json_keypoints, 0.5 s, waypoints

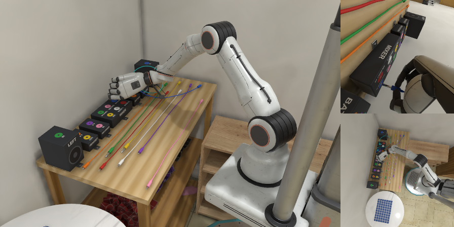R 859 -34 941, 93 5 -36, -5 100 0, 0, tips 24 51 155, 27 78 157, 10 65 88, -15 62 78, -32 60 71. Base. Camera -112 773 1620, 50 -67 -55, -80 -60 1
{"arm": {"points": [746.9, -39.6, 984.2, 859.3, -44.0, 941.4, 858.3, -24.0, 941.3], "thumb": [23.9, 50.8, 154.6], "index": [27.1, 77.6, 156.9], "middle": [9.5, 64.7, 88.3], "ring": [-14.7, 61.6, 78.3], "little": [-31.6, 59.8, 71.2]}, "base": [0.0, 0.0, 0.000]}

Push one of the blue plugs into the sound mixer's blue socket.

{"arm": {"points": [747.1, -39.3, 976.7, 859.6, -43.8, 933.8, 858.6, -23.8, 933.7], "thumb": [26.4, 61.0, 150.3], "index": [28.3, 68.5, 151.8], "middle": [9.6, 64.7, 88.1], "ring": [-15.0, 61.9, 78.0], "little": [-30.4, 58.8, 72.5]}, "base": [0.3, -0.4, 0.000]}
